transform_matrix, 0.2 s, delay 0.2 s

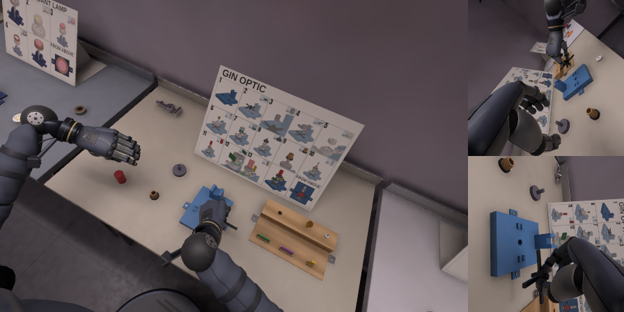R 441 2 970, 39 -33 -86, 65 76 1, 5, tips 15 33 124, 16 62 125, 7 45 63, -10 43 56, -22 41 51. L 412 330 1030, 37 -32 -88, -21 89 -41, 50, tips 15 -14 124, 21 -79 125, 4 -79 125, -12 -80 122, -28 -82 110. Camera 216 -89 1647, 53 22 -82, 53 -84 12
right matrix: -0.647 0.654 0.392 0.441 0.563 0.756 -0.333 0.002 -0.514 0.005 -0.858 0.970; gripper: 0.005; thumb: 0.015 0.033 0.124; index: 0.016 0.062 0.125; middle: 0.007 0.045 0.063; ring: -0.010 0.043 0.056; little: -0.022 0.041 0.051
left matrix: -0.907 -0.208 0.366 0.412 -0.331 0.889 -0.317 0.330 -0.259 -0.409 -0.875 1.030; gripper: 0.050; thumb: 0.015 -0.014 0.124; index: 0.021 -0.079 0.125; middle: 0.004 -0.079 0.125; ring: -0.012 -0.080 0.122; little: -0.028 -0.082 0.110

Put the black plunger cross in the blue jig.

right matrix: -0.647 0.654 0.391 0.447 0.563 0.756 -0.333 0.067 -0.514 0.005 -0.858 0.945; gripper: 0.000; thumb: 0.017 0.050 0.118; index: 0.018 0.046 0.119; middle: 0.007 0.044 0.063; little: -0.021 0.041 0.052
left matrix: -0.907 -0.208 0.366 0.412 -0.331 0.888 -0.317 0.330 -0.259 -0.409 -0.875 1.030; index: 0.021 -0.080 0.126; ring: -0.012 -0.081 0.122
